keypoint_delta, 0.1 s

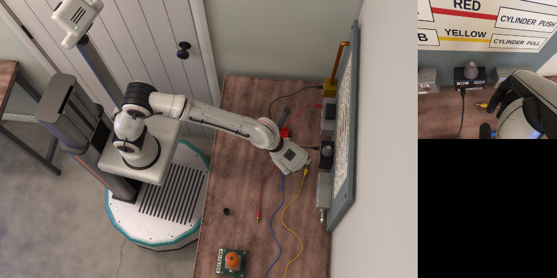R 135 1608 611, -1 92 38, 74 26 -62, 11, tips 24 44 155, 25 90 157, 9 62 105, -14 57 93, -30 56 85. Base. Camera 1739, -11 92 39, 99 11 0

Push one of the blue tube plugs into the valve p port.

R486517473505502497503497508t500500500i500500500m500500499r500500500l501500500
